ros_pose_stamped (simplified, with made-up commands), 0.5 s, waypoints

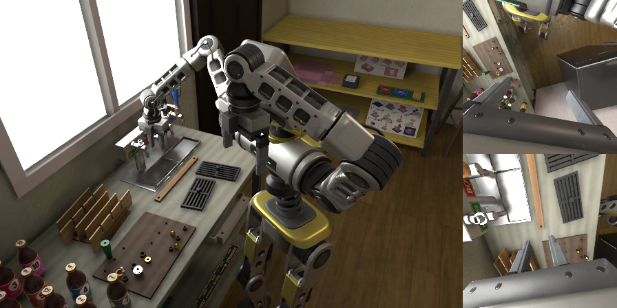R 223 -531 264, 0 0 -100, -57 82 0, 34. L 280 136 643, 0 0 -100, 0 100 0, 110. Base. Camera 665 661 1124, -45 -67 -59, -82 57 -1
right_pose: {position: {x: 0.2227, y: -0.5313, z: 0.2643}, orientation: {x: -0.301, y: 0.954, z: -0.002, w: 0.000}}
right_gripper: {position: 0.0339}
left_pose: {position: {x: 0.2800, y: 0.1360, z: 0.6429}, orientation: {x: 0.000, y: -1.000, z: 0.000, w: 0.000}}
left_gripper: {position: 0.1100}
base: {forward: 0.0000, left: 0.0000, turn_left: 0.000}

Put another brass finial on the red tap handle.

right_pose: {position: {x: 0.2660, y: -0.4078, z: 0.1806}, orientation: {x: -0.569, y: 0.823, z: -0.001, w: 0.001}}
left_pose: {position: {x: 0.2801, y: 0.1359, z: 0.6428}, orientation: {x: 0.000, y: -1.000, z: 0.000, w: 0.000}}
